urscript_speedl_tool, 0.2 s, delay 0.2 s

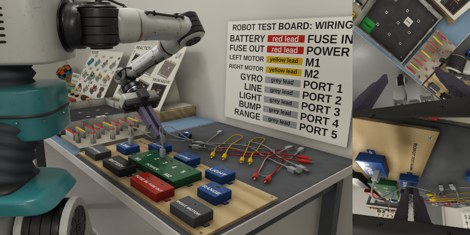R -55 305 981, 49 63 -61, 78 -1 62, 11. L -354 34 1164, 0 100 0, 100 0 -4, 128. Base. Camera 364, 0 25 97, 100 0 0

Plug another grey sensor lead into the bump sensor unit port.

speedl(in_tool([0.004, 0.000, 0.003, 0.00, 0.00, 0.00]), a=5) # right
rq_move(255) # right
speedl(in_tool([0.000, 0.000, 0.000, 0.00, 0.00, 0.00]), a=5) # left
rq_move(0) # left
set_base([0.000, 0.000, 0.00])
